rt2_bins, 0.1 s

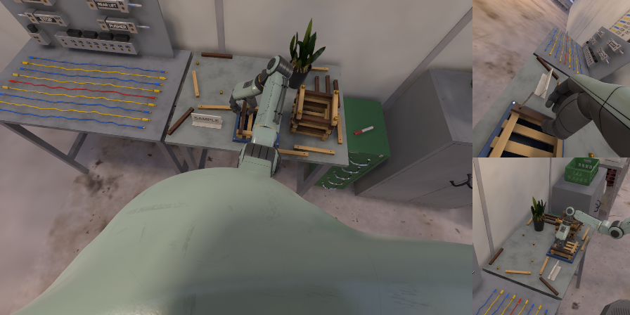R 671 -158 118, -3 -4 -100, 49 87 -5, 28, tips 20 33 148, 31 80 149, 8 80 150, -14 48 79. Base. Camera 91 -12 878, 43 -8 -90, -19 -98 0

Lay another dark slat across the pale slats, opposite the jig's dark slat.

0 129 128 141 128 128 108 193 128 128 128 128 128 128 128 128 128 128 128 128 128 128 128
